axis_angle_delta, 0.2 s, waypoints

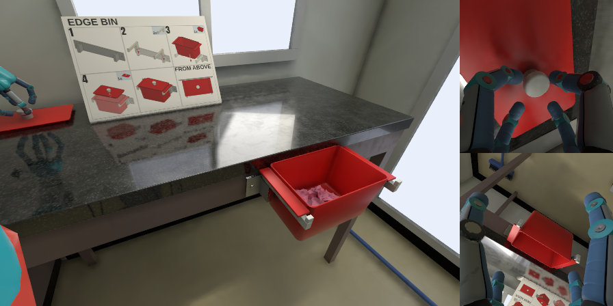R 509 -163 965, 36 39 -85, -74 68 0, 126, tips 0 -73 123, 72 0 123, 0 72 123, -72 0 123. L 187 882 911, 23 30 -93, -20 95 26, 45, tips 0 28 123, 29 0 122, 0 -30 122, -29 0 122. Base. Head 40 34. Camera 144 57 1131, 63 53 -56, 64 -77 0

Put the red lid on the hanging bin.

right position: 0.0 0.0 0.0; index: 0.0 0.0 0.0; ring: 0.0 0.0 0.0
left position: 0.4 0.5 -1.6; rotation: 0.99 -0.05 -0.11 0.1; gripper: 3.1; thumb: 0.0 -0.9 0.1; index: -1.0 0.0 0.1; middle: 0.0 1.0 0.1; ring: 0.9 0.0 0.1
base: 0.0 0.0 0.0
